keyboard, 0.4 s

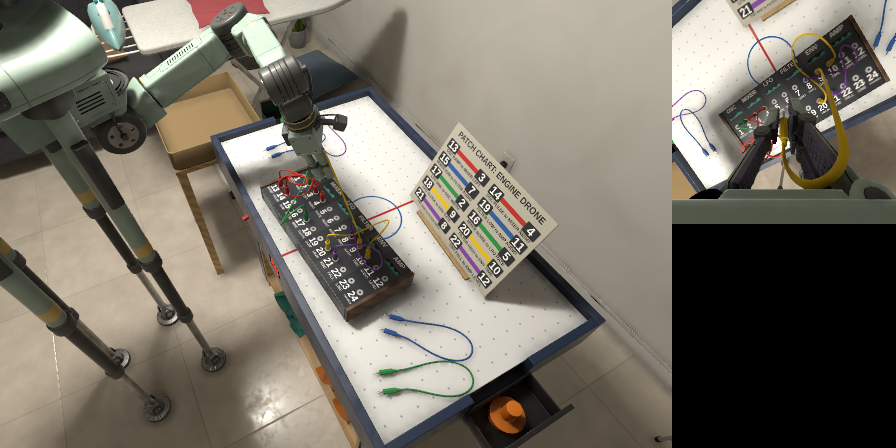R -24 653 680, 27 96 10, -5 12 -99, 11. Base. Camera 1660, 0 78 63, 100 0 0

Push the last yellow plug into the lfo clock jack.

> d88 r9 w50 i5 e35 j10 x10
